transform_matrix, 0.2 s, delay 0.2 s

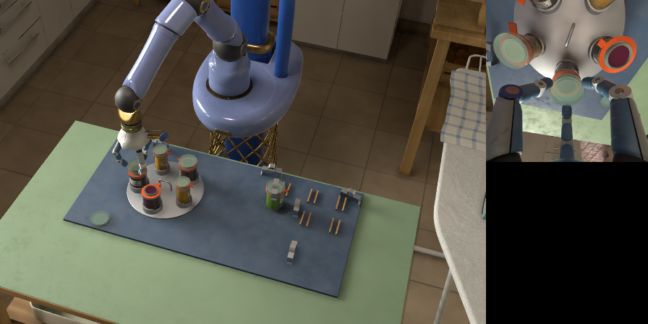R 500 -146 119, 0 0 -100, 97 -24 0, 52, tips 0 -34 146, 30 17 146, -30 17 146. Base. Camera 1719 542 1537, -67 -20 -72, -31 95 3
matrix: 0.241 0.971 -0.001 0.500 0.971 -0.241 0.000 -0.146 0.000 -0.001 -1.000 0.119; gripper: 0.052; thumb: 0.000 -0.034 0.146; index: 0.030 0.017 0.146; middle: -0.030 0.017 0.146
base: 0.000 0.000 0.000

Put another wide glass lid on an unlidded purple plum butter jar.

matrix: 0.240 0.971 0.000 0.498 0.971 -0.240 0.002 -0.147 0.002 -0.001 -1.000 0.113; gripper: 0.038; thumb: 0.000 -0.024 0.144; index: 0.018 0.010 0.143; middle: -0.019 0.011 0.143
